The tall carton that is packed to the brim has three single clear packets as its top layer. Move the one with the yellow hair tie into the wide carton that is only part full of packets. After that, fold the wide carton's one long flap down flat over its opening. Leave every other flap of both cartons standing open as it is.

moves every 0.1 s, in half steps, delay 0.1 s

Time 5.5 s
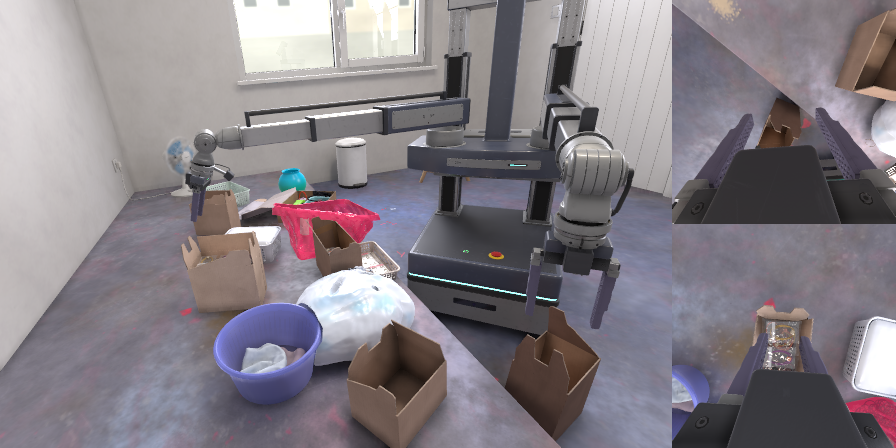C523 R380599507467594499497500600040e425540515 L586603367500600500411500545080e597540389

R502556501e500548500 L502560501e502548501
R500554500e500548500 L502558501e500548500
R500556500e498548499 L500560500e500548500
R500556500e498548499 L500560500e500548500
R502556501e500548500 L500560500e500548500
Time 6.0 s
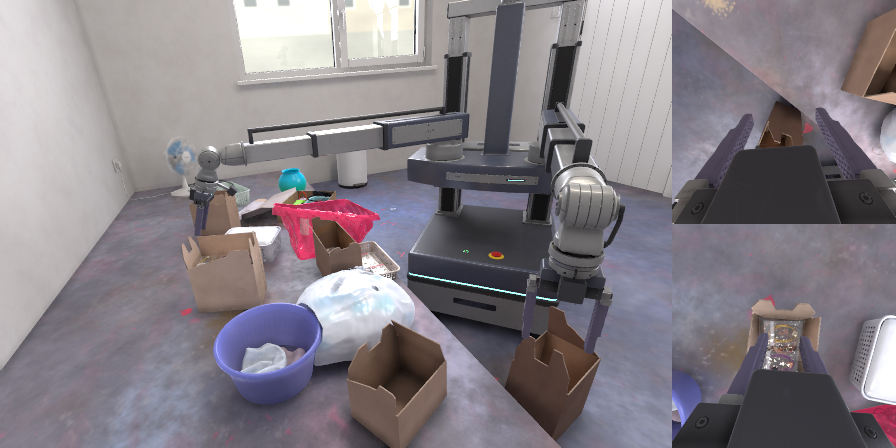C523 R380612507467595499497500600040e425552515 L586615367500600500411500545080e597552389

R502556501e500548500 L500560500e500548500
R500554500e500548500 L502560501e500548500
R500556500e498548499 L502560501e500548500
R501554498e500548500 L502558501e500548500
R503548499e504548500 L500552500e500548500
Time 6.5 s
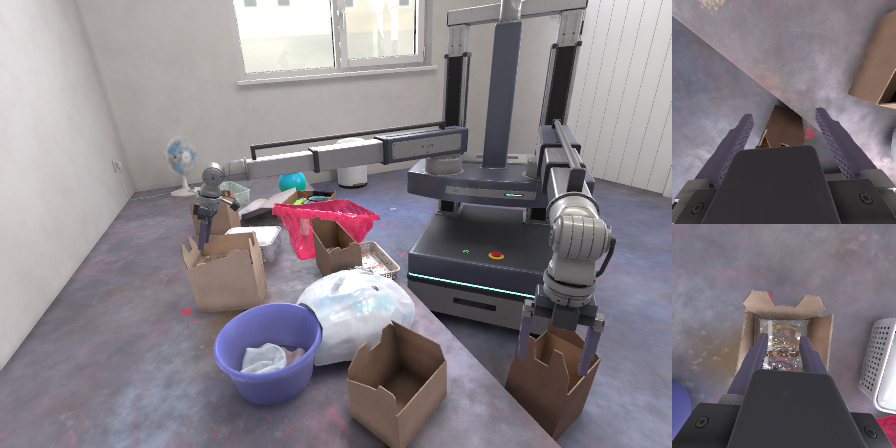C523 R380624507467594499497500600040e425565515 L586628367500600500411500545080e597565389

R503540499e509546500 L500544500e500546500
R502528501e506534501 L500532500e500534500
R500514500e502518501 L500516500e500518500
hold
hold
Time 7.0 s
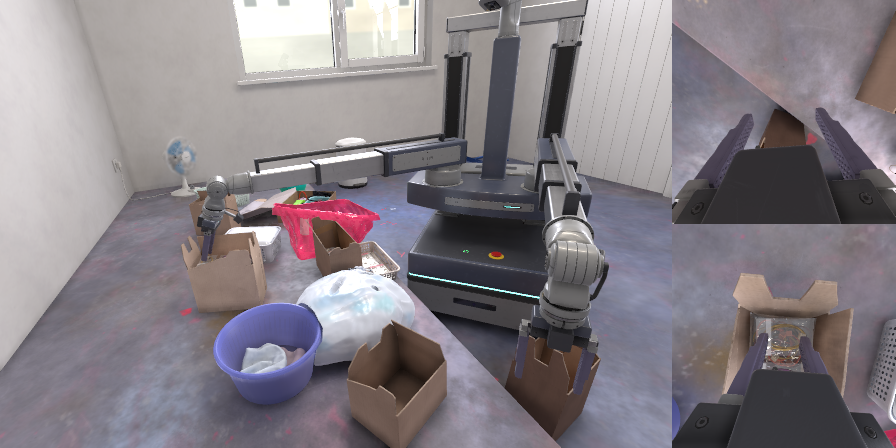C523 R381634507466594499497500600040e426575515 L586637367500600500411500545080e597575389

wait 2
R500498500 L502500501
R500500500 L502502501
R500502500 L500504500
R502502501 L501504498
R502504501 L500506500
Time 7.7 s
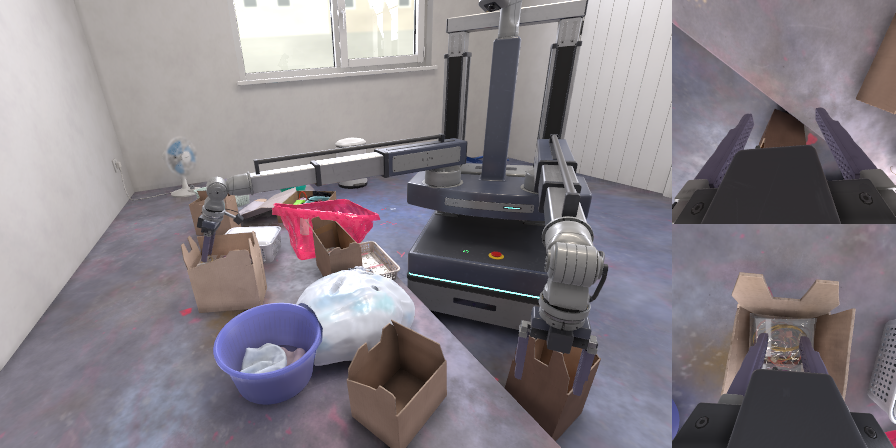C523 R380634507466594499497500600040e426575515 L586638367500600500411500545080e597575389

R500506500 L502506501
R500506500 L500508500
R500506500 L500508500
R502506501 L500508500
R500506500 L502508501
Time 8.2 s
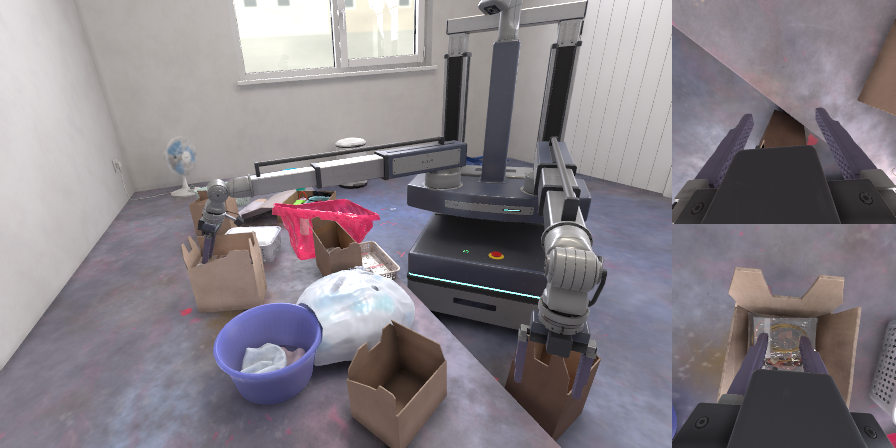C523 R380637507466594499497500600040e426577515 L586640367500600500411500545080e597577389

R500506500 L502508501
R500506500 L500508500
R502506501 L500506500
R502504501 L500506500
R500502500 L502504501
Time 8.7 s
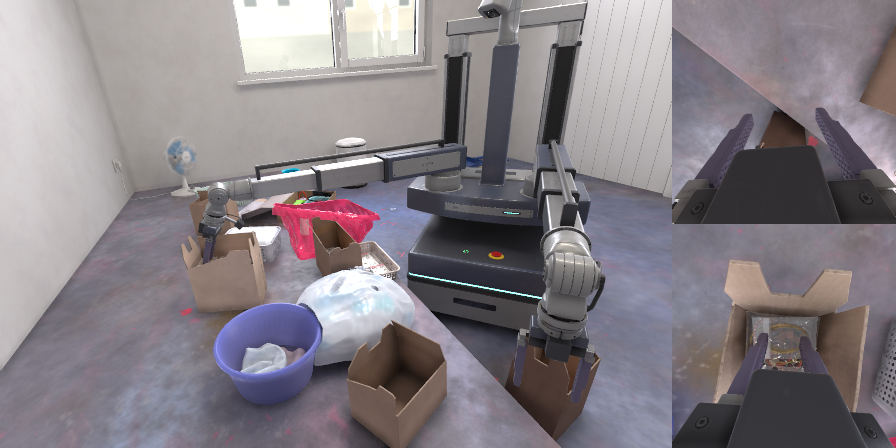C523 R380639507466594499497500600040e426580515 L586643367500600500411500545080e597580389

R500500500
L501500498
hold
R500498500 L500500500
hold
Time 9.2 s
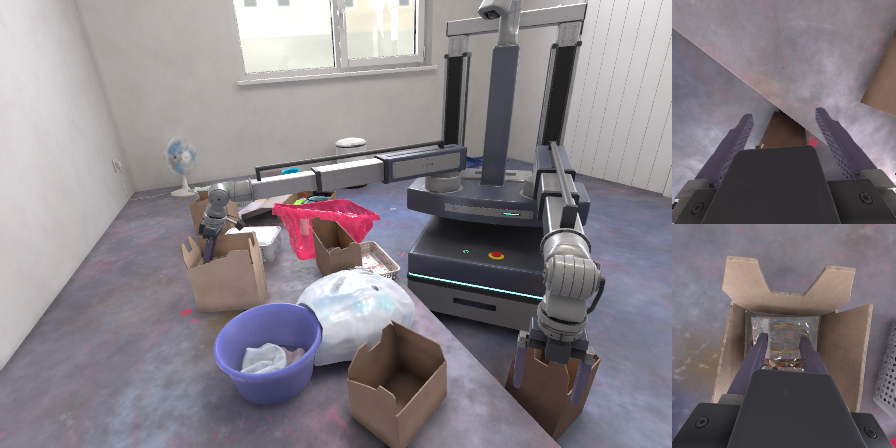C523 R380640507466594499497500600040e426580515 L586643366500600500411500545080e597580389

hold
hold
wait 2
R502496501500500500490
R502496501500500500490
R500496500500500500490
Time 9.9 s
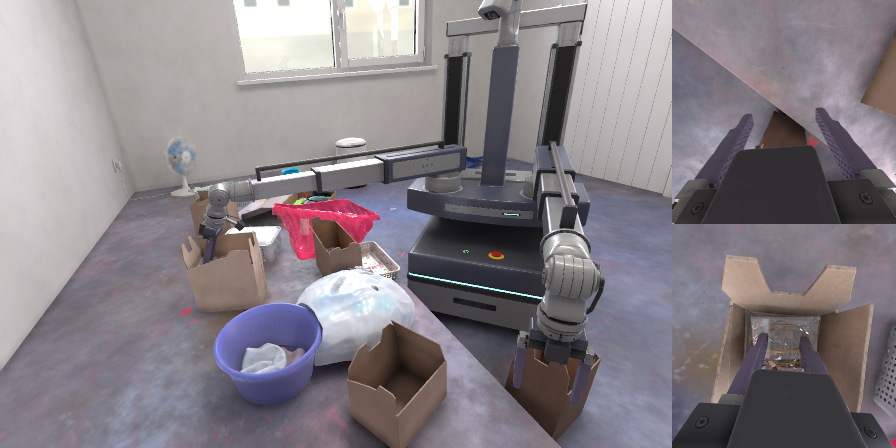C523 R380640507466594499497500600040e426581515 L586644367500600500411500545080e597581389

hold
R500496500500500500490
R502496501500500500490
R502496501500500500490
R500496500500500500490
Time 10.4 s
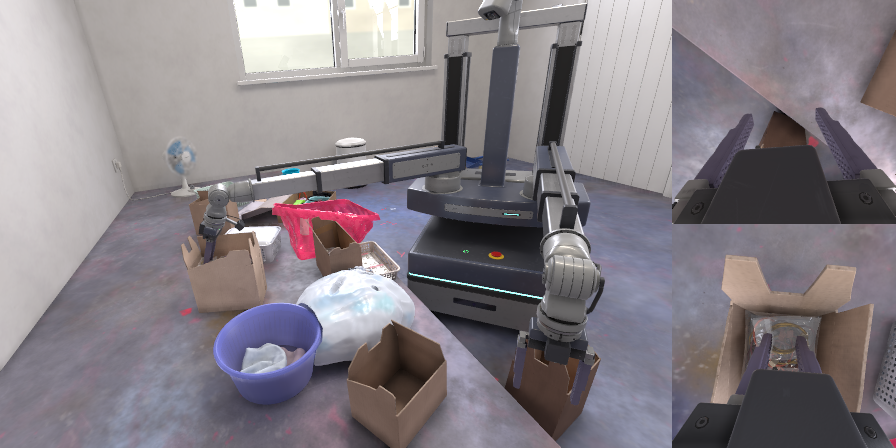C523 R380640507466594499497500600027e426581515 L586644367500600500411500545080e597581389

R500496500500500500490
R500496500500500500490
R502496501500500500490
R500496500500500500490
R500496500500500500494
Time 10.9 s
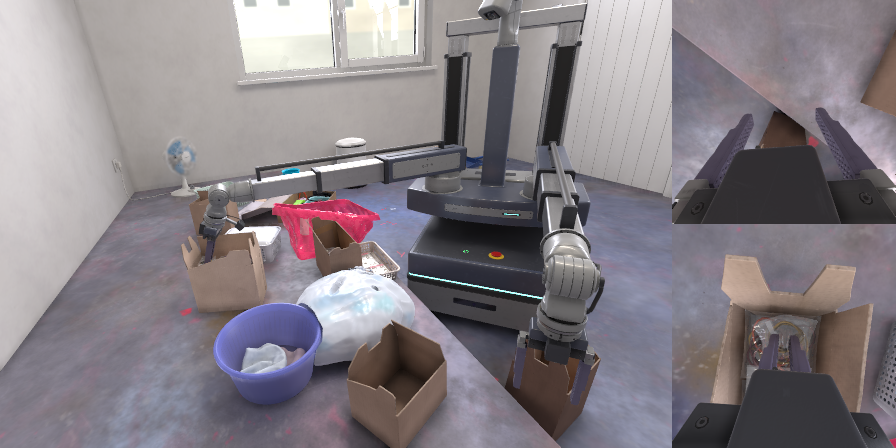C523 R380640507466594499497500600011e426581515 L586644367500600500411500545080e597581389

R501496498500500500495
hold
hold
hold
hold
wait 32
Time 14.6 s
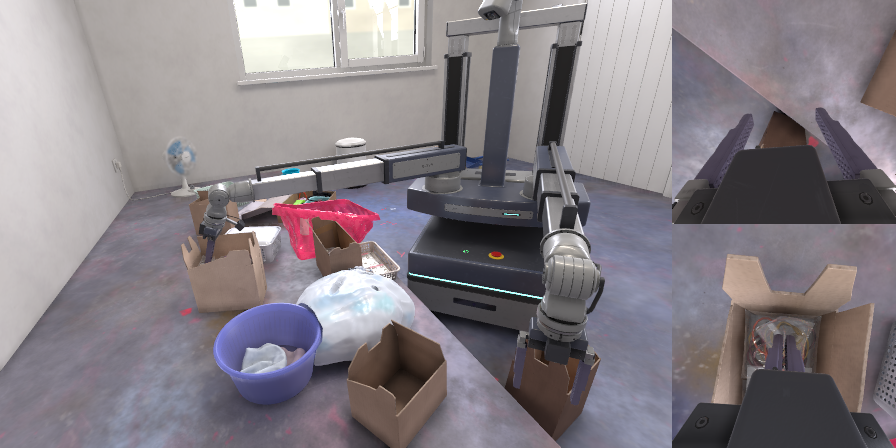C523 R380640507466594499497500600003e426581515 L586644367500600500411500545080e597581389

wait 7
R500490500 L500492500
R500478500e499482502 L500480500e500482500
R500462500e499466502 L500464500e500466500
R502448501e504456502 L502450501e500456500
R502436501e508450502 L502438501e500450500
R502434501e508450502 L502434501e500450500
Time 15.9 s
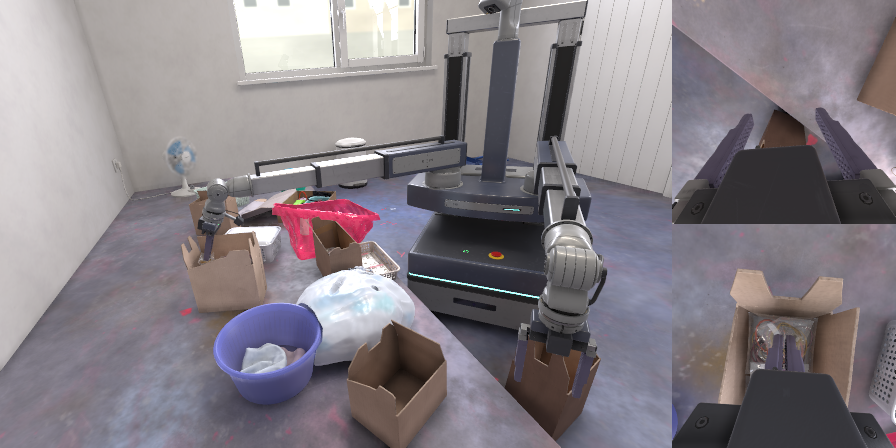C523 R380634507466594499497500600003e426575515 L586638367500600500411500545080e597575389

R500436500e506452501 L501436498e501452498
R500436500e502452501 L501436498e501452498
R500438500e502452501 L500436500e500452500
R500436500e502452501 L500436500e500452500
R500438500e500452500 L500438500e500452500
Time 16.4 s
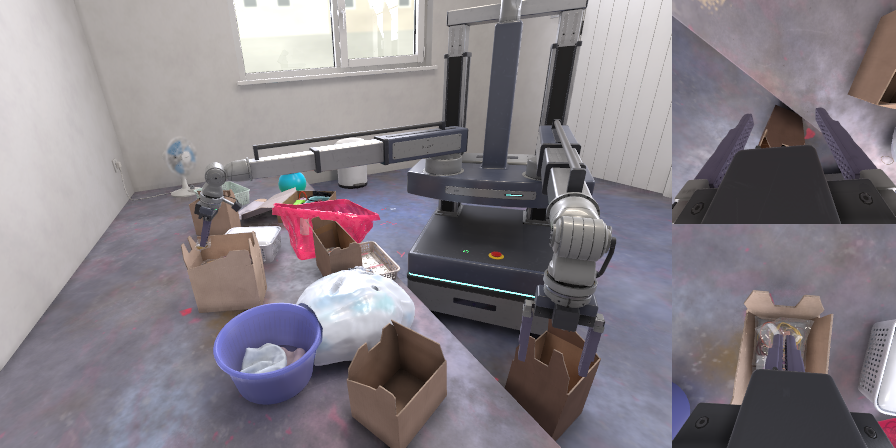C523 R380621507464593499497500600003e427563515 L586625367500600500411500545080e597563389

R502440501e499452502 L502438501e500452500
R502448501e495452502 L502446501e502452501
R502462501e493462501 L502460501e500462500
R500478500
hold
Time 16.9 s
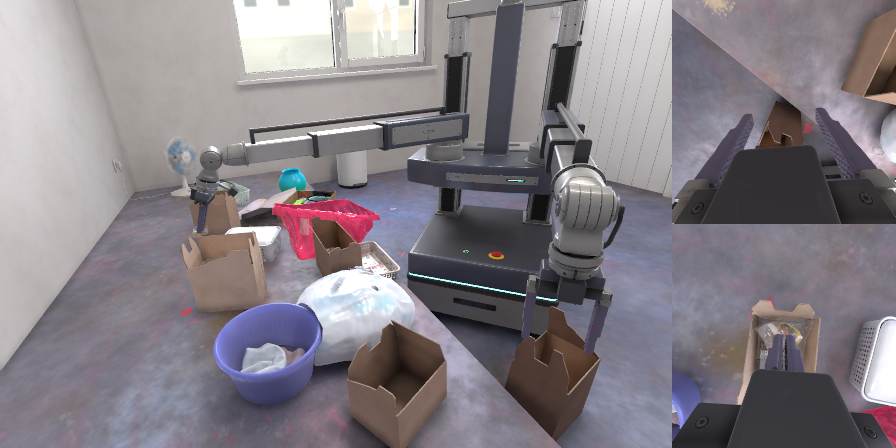C523 R380610507466594499497500600003e426551515 L586613367500600500411500545080e597551389

R500498500
L500498500
hold
hold
R516496504
R537498511501498498500
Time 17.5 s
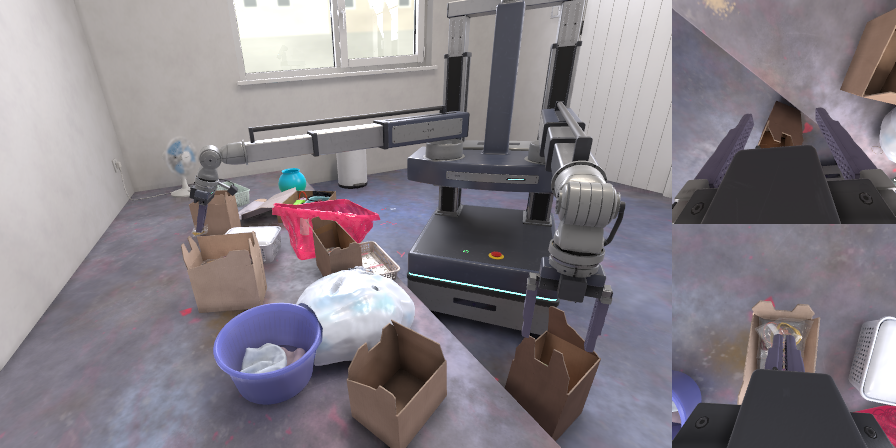C523 R380610507466594499497500600003e426550515 L586613367500600500411500545080e597550389

R568498518500494496500
R592500524501492494500
R607500529502492492500
R611500530502492492500
R610500531502492492500
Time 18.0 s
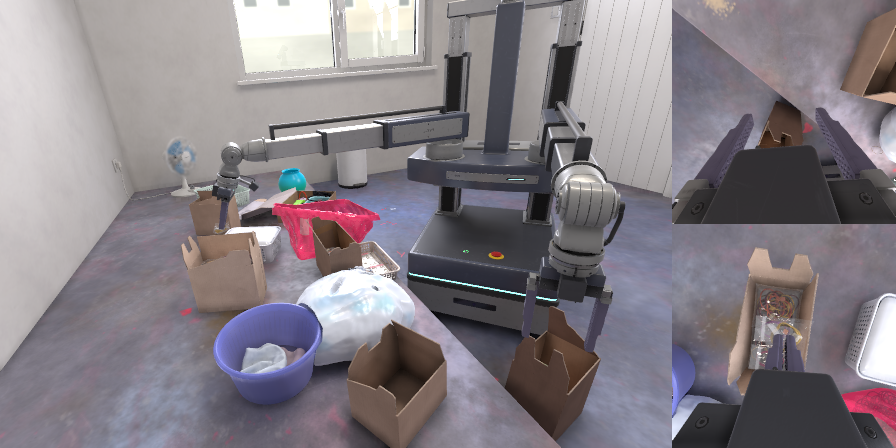C523 R400610512470595498492499600003e441550520 L586613367500600500411500545080e597550389

R610500531502492492500
R608500530502492492500
R611500530502492492500
R611500530502492492500
R609500529502492492500
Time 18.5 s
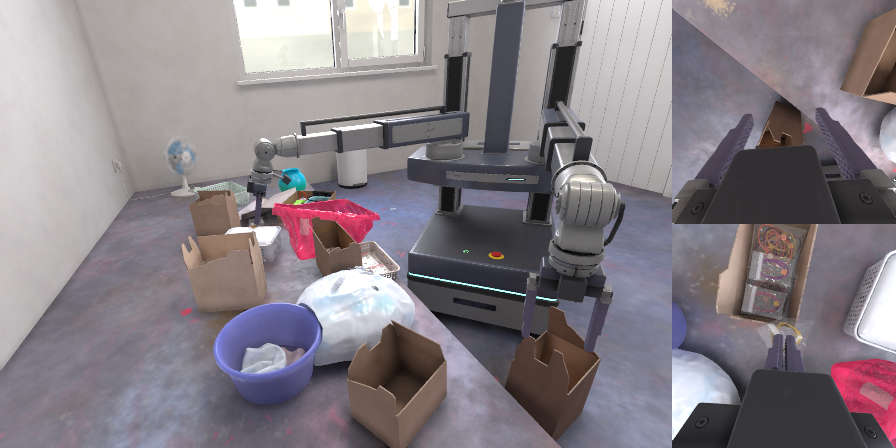C523 R427611519476597498485498599003e464550528 L586613367500600500411500545080e597550389

R608500530502492492500
R610500531500492491500
R610500531500492491500
R608500530502490492500
R609500529502490492500
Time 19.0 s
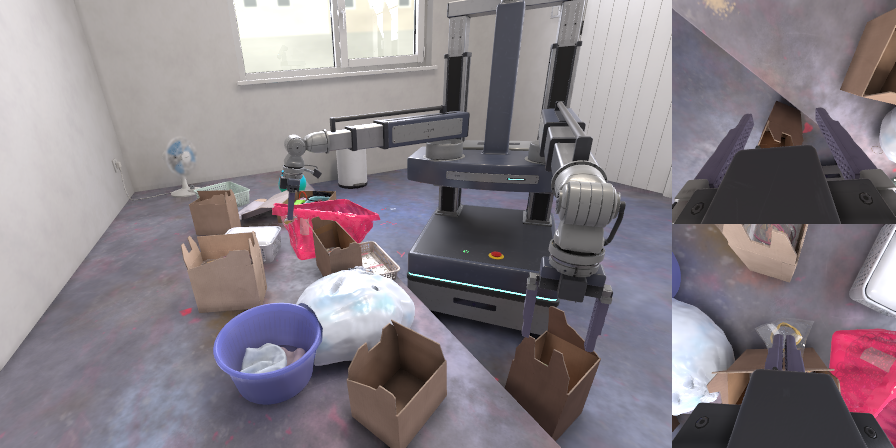C523 R454612527482598497478499598003e487550536 L586613367500600500411500545080e597550389

R609500529501492494500
R611500530499492493500
R610500531499492493500
R594500527501492494500
R573500521501494494500
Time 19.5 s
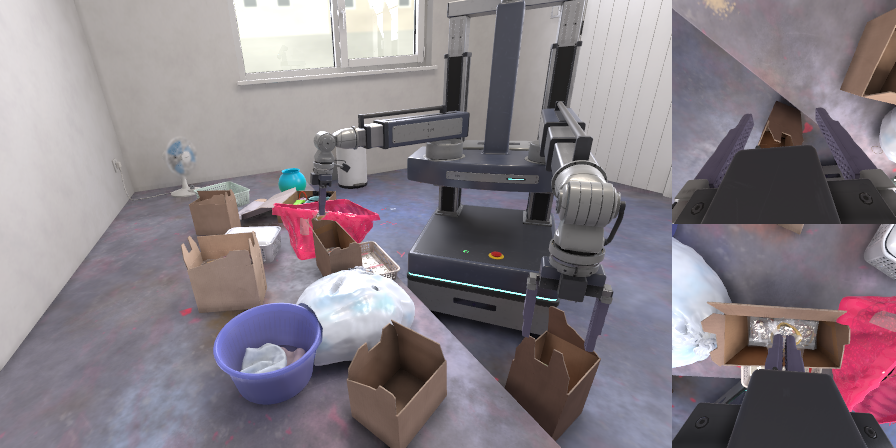C523 R481612534488599496471500596003e511550543 L586613367500600500411500545080e597550389

R544500510
hold
R504498500
hold
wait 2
R500506500e500508500 L500506500e500508500
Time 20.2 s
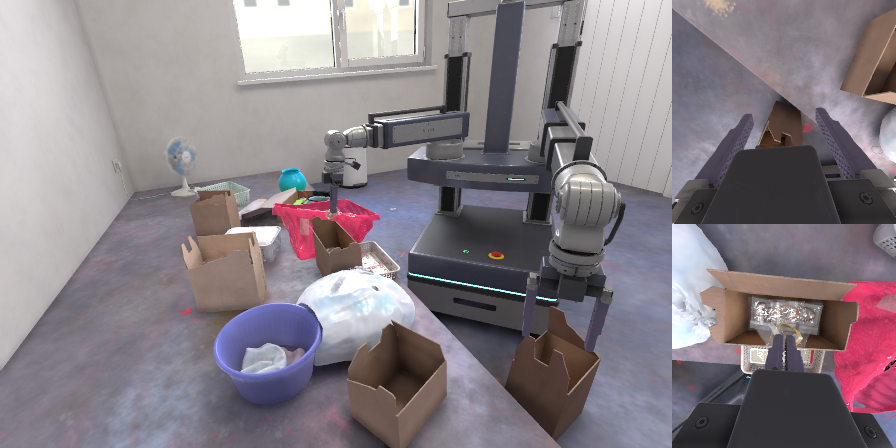C523 R489613535490599496469500595003e519550546 L586613367500600500411500545080e597550389

R500518500e500520500 L500518500e500520500
R502534501e500536500 L500534500e500536500
R502548501e498544499 L500548500e500544500
R500558500e496548498 L500558500e500548500
R500562500e496548498 L500562500e500548500
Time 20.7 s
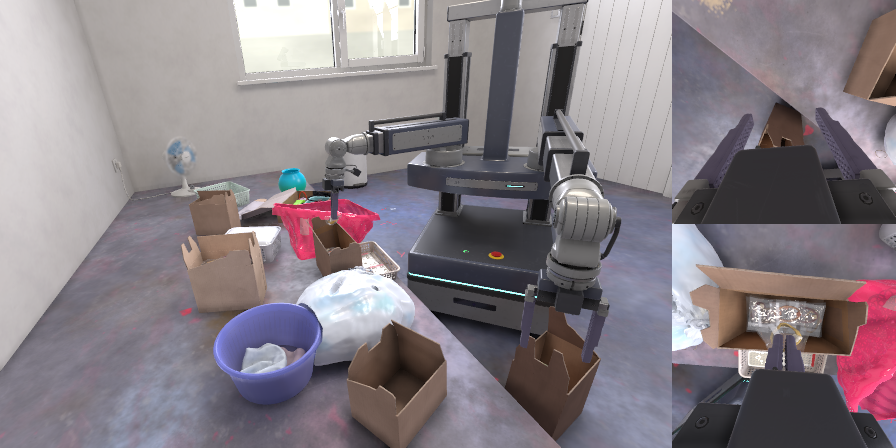C523 R489620536490599497469500595003e519556546 L586620367500600500411500545080e597556389

R500562500e496548498 L500562500e500548500
R500560500e500548500 L502560501e500548500
R500560500e498548499 L502562501e502548501
R500558500e500548500 L500558500e500548500
R500558500e500548500 L500558500e500548500
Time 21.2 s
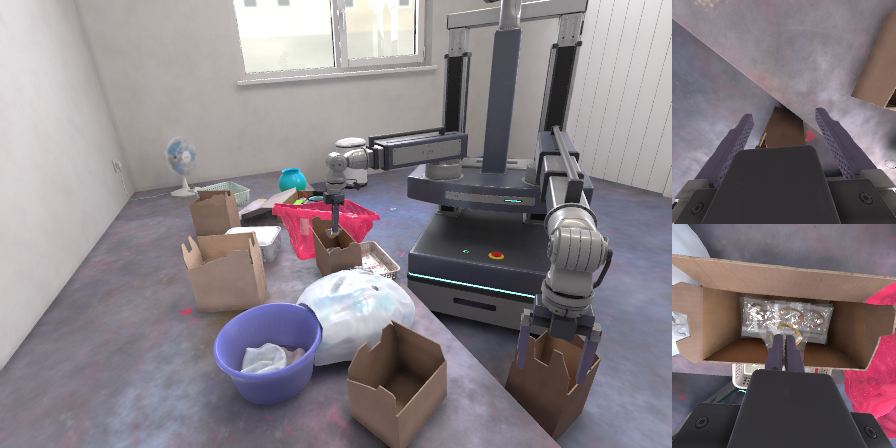C523 R489632535491599497469500595003e519569546 L586633367500600500411500545080e597569389

R500560500e500548500 L500560500e500548500
R500558500e500548500 L500558500e500548500
R502558501e500548500 L500560500e500548500
R502554501e502548501 L500554500e500548500
R500542500e502544501 L500544500e500544500
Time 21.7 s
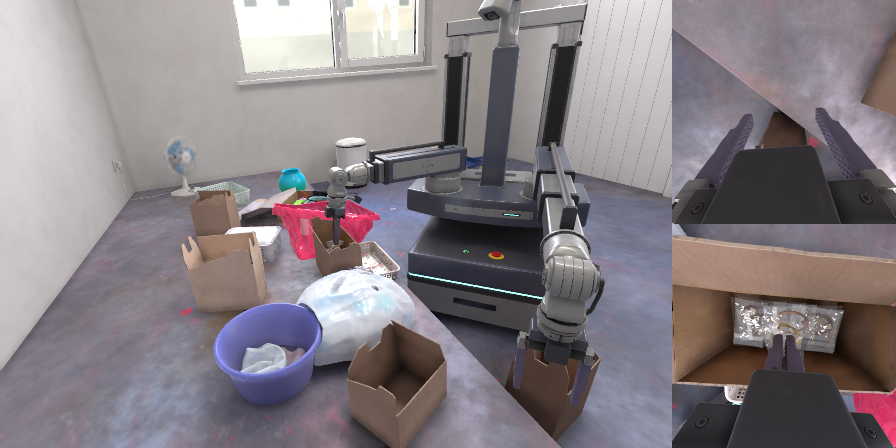C523 R489645536490599497469500595003e519581546 L586645367500600500411500545080e597581389

R500526500e500528500 L500526500e500528500
hold
hold
hold
hold
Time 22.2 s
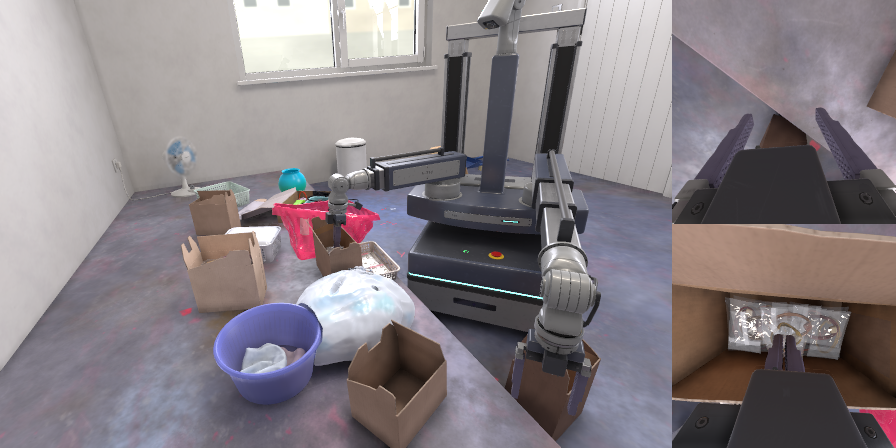C523 R489650536490599497469500595003e519587546 L586650367500600500411500545080e597587389

R500498500500500500537
hold
hold
hold
hold
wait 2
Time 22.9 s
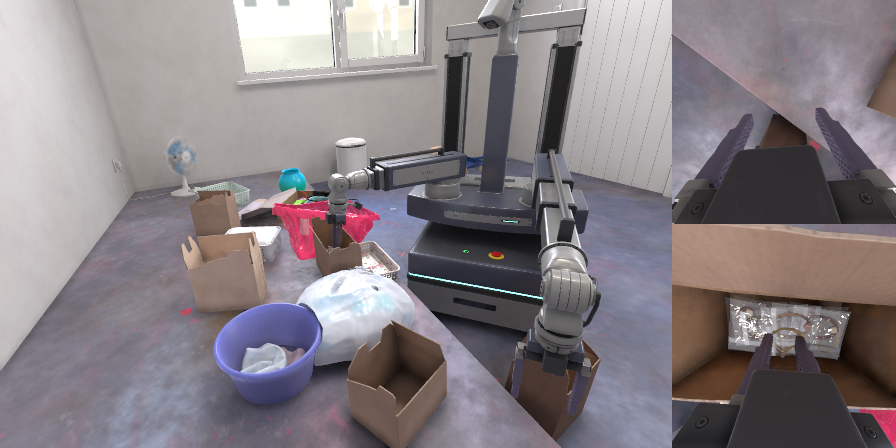C523 R489650536490599497469500595033e519587546 L586650367500600500411500545080e597587389

hold
hold
hold
hold
hold
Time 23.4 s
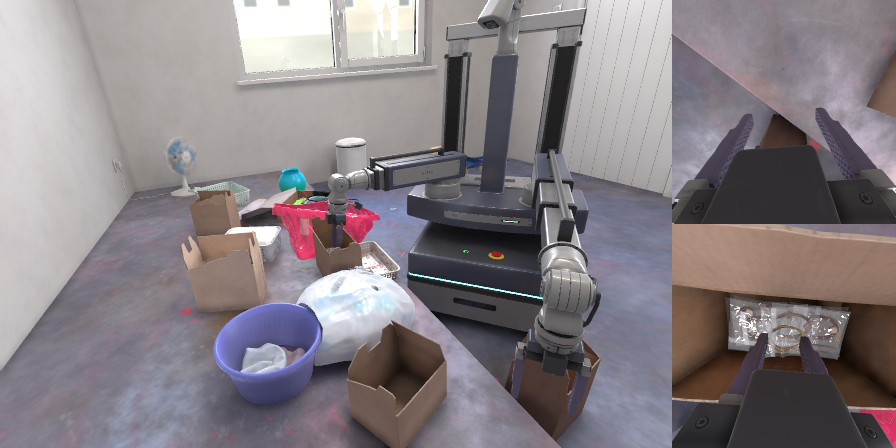C523 R489650536490599497469500595040e519587546 L586650367500600500411500545080e597587389

hold
hold
R500494500 L500494500
R500482500e500484500 L500482500e500484500
R500464500e500468500 L500464500e500468500
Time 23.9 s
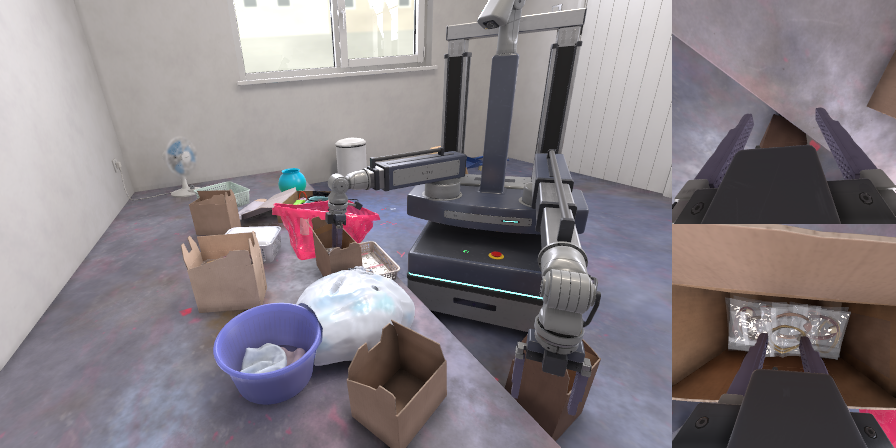C523 R489649536490599497469500595040e519587546 L586650367500600500411500545080e597587389

R500448500e502456501 L500448500e500456500
R500438500e504450502 L502438501e502450501
R500434500e504452500 L502434501e502452501
R500436500e504452502 L500436500e500452500
R500438500e502452501 L500436500e500452500
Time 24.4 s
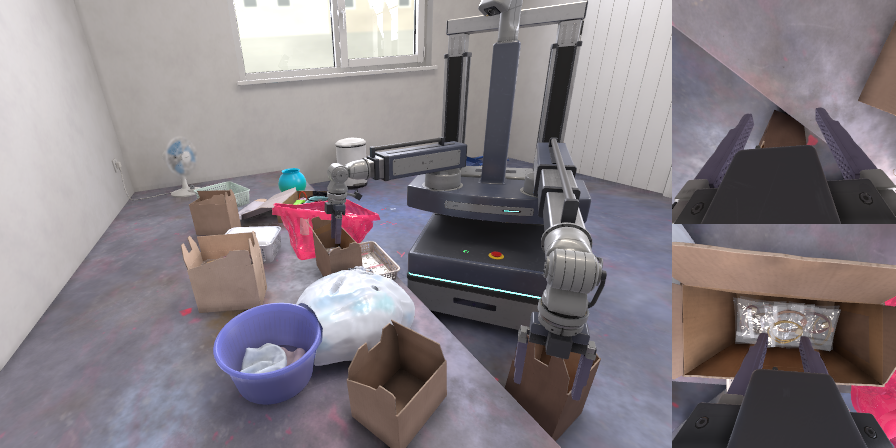C523 R489639536489599496469500595040e519577546 L586639367500600500411500545080e597577389

R500442500e500452500 L500442500e500452500
R502454501e498454499 L500452500e500454500
R502472501
hold
hold
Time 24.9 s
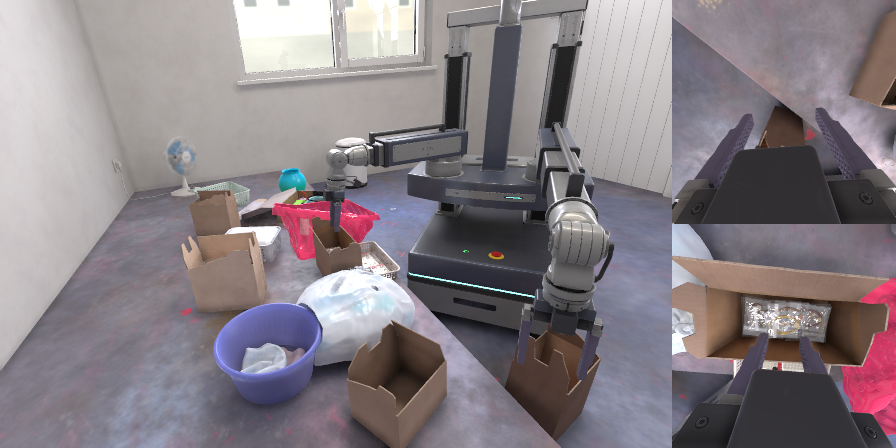C523 R489628536490599497469500595040e519566546 L586628367500600500411500545080e597566389

hold
hold
R488494493498500508500
R474492489494500515500
R454488480491500525500
R439482474490500531500
